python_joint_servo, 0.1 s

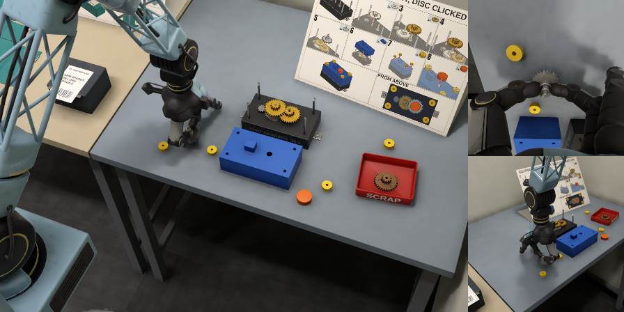R joints 17 35 7 121 -9 24 -3, 596 -110 26, 0 0 -100, 100 0 0, 13, tips 0 -20 157, 30 109 170, 0 16 159, -30 108 170. Torso joints 485. Base. Camera -259 -683 1291, 52 28 -80, 39 -92 -6
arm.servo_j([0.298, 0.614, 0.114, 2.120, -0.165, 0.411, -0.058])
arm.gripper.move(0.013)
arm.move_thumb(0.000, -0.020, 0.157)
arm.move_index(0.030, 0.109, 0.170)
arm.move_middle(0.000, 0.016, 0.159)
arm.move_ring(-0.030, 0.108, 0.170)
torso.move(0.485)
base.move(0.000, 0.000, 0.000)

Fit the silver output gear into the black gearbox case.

arm.servo_j([0.340, 0.547, 0.138, 2.090, -0.148, 0.512, -0.097])
arm.gripper.move(0.000)
arm.move_thumb(0.000, -0.012, 0.153)
arm.move_index(0.030, 0.107, 0.171)
arm.move_middle(0.000, 0.001, 0.151)
